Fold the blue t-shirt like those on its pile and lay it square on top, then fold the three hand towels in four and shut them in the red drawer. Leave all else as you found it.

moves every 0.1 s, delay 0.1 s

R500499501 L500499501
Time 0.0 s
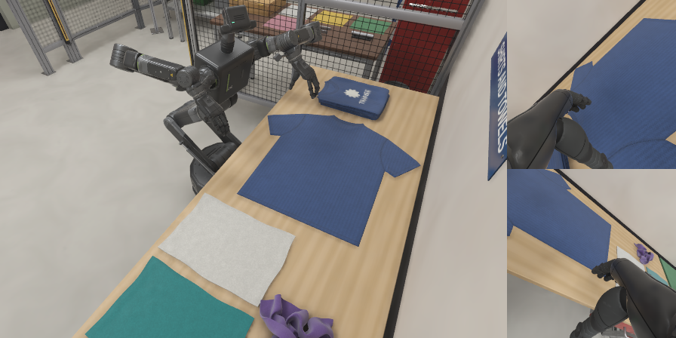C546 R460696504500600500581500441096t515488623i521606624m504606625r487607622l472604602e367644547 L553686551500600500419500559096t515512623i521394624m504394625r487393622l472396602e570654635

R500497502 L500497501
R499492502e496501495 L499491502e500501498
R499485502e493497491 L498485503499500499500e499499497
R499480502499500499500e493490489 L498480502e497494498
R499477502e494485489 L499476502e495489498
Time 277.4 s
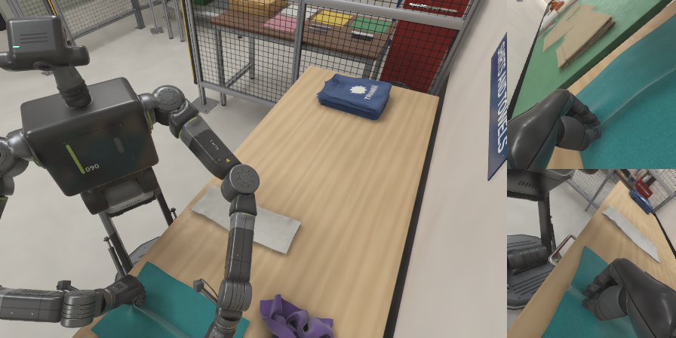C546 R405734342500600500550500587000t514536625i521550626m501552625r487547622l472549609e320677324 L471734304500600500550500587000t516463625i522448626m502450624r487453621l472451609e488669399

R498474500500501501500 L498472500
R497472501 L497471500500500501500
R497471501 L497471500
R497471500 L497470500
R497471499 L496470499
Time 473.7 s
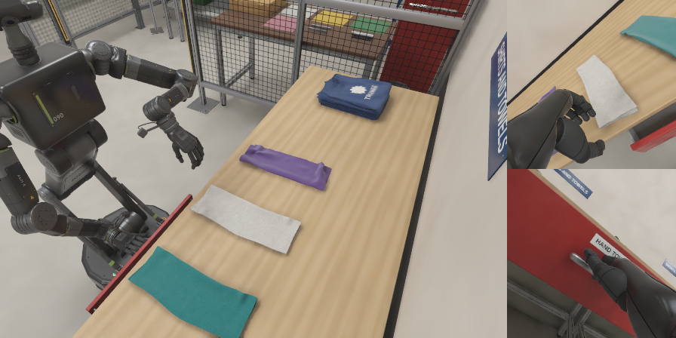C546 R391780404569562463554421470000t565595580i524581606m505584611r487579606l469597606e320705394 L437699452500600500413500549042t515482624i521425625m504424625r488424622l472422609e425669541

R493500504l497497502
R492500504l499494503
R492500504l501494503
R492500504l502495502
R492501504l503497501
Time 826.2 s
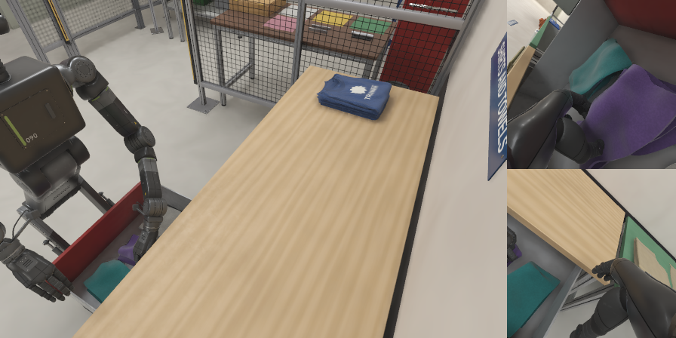C546 R352719349500600500589500454096t515488623i521606624m504606625r487607622l472603603e264644324 L395777397510599487551506586041t515481624i524425625m506424625r490460565l479460559e381705491

L502499503491502505500t500502501
L502499503491501505500
L501499503492501505500t500503500
L501500503493502505500
L501501502495501503500
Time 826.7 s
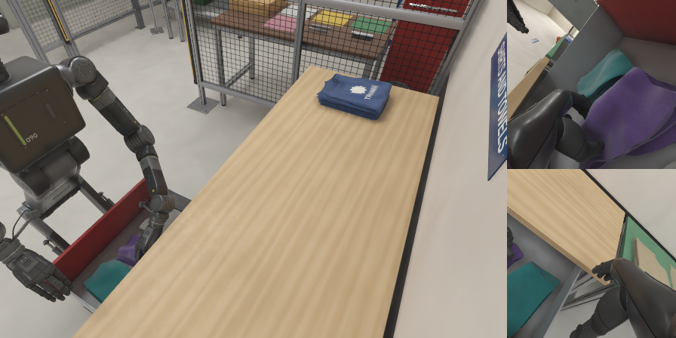C546 R351719349500600500589500454096t515488623i521606624m504606625r487607622l472603603e264644324 L395776398501596472552523582041t514481624i524425625m506425625r490460566l479461560e380706494

Lt501503500
hold
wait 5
L502501503t502503501
L503501505
L503501507
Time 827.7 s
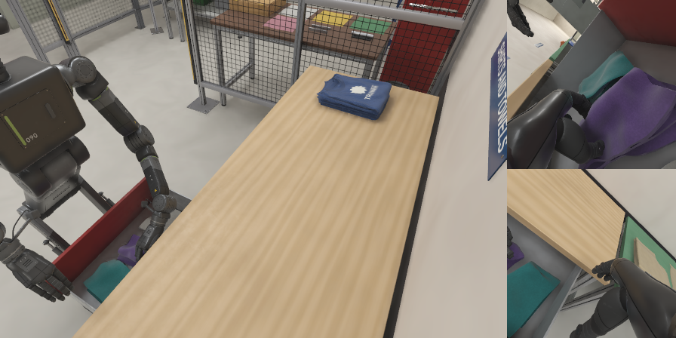C546 R351719349500600500589500454096t515488623i521606624m504606625r487607622l472603603e264644324 L395775398500595469552526581042t515481624i524425625m506425625r490460566l479461560e379707495

L503501508
L504502508
L504502508t501505501
L504501508
L504501508499500501500
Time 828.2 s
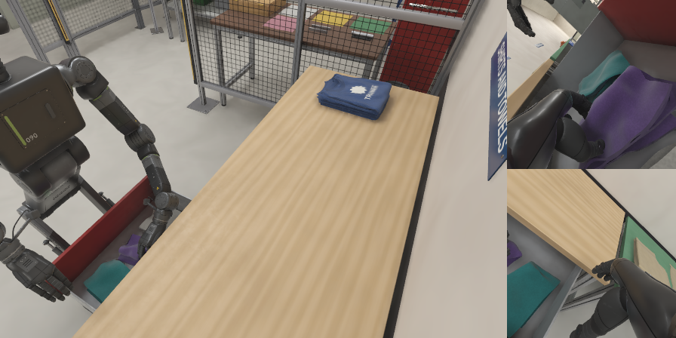C546 R351719349500600500589500454096t515488623i521606624m504606625r487607622l472603603e264644324 L397775401500595469552527581041t515481625i524424625m506425625r490460566l479461560e380706497

L504502507
L503502507t501505500
Lt500505500
hold
Lt500506500
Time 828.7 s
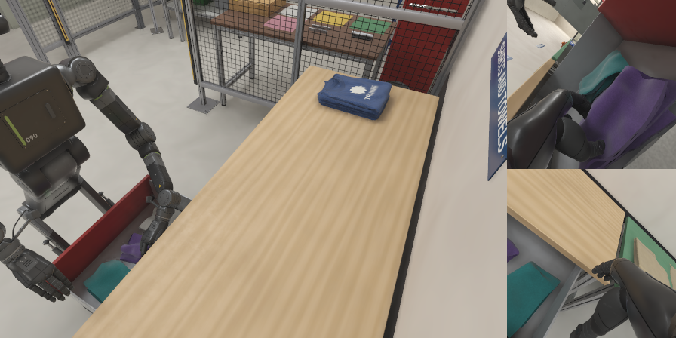C546 R351719349500600500589500454096t515488623i521606624m504606625r487607622l472603603e264644324 L398775404499595468552527581042t515481625i524424625m506425625r490460566l479461560e380706499

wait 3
Lt501505500
hold
hold
L501494501
L501485501
L501479501
L500477501501500500500t500499500i500501500m500501500
